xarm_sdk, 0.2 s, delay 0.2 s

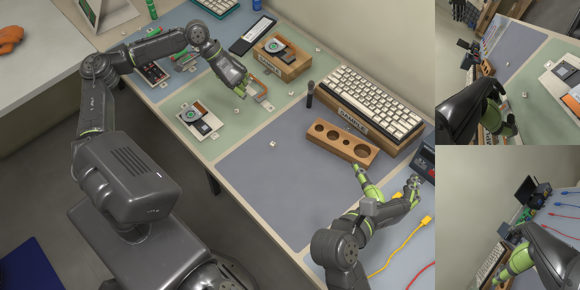R 457 -276 286, 76 60 -24, 55 -80 -24, 96, tips 15 -12 123, 21 106 124, 4 106 125, -13 107 122, -28 104 102. L 519 248 69, 25 1 -97, 7 100 3, 30, tips 16 -16 108, 16 -78 109, 6 -44 74, -10 -40 66, -22 -39 59. Base. Camera 3 -397 1067, 29 46 -84, 72 -68 -12
right.set_servo_cartesian([456.7, -275.7, 285.7, -134.8, -70.4, -8.6])
right.set_gripper_position(850)
right.move_thumb(14.9, -12.0, 123.1)
right.move_index(21.1, 105.7, 124.2)
right.move_middle(3.9, 106.3, 125.3)
right.move_ring(-12.6, 106.7, 121.6)
right.move_little(-28.2, 104.4, 102.2)
left.set_servo_cartesian([519.1, 247.8, 69.1, 178.4, 14.5, 175.6])
left.set_gripper_position(262)
left.move_thumb(15.9, -16.0, 108.2)
left.move_index(15.7, -77.7, 109.3)
left.move_middle(6.4, -43.5, 74.3)
left.move_ring(-10.1, -40.3, 65.9)
left.move_little(-21.6, -39.0, 59.5)
base.move(0.0, 0.0, 0.0)

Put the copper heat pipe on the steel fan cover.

right.set_servo_cartesian([457.5, -276.4, 285.0, -134.6, -70.4, -8.8])
left.set_servo_cartesian([582.0, 212.0, 47.6, 180.5, 1.5, 175.4])
left.set_gripper_position(251)
left.move_thumb(15.9, -16.7, 106.8)
left.move_index(16.0, -77.0, 107.5)
left.move_middle(6.4, -43.5, 72.9)
left.move_ring(-10.2, -40.3, 64.4)
left.move_little(-21.1, -39.1, 58.6)
base.move(0.0, 0.2, 0.0)
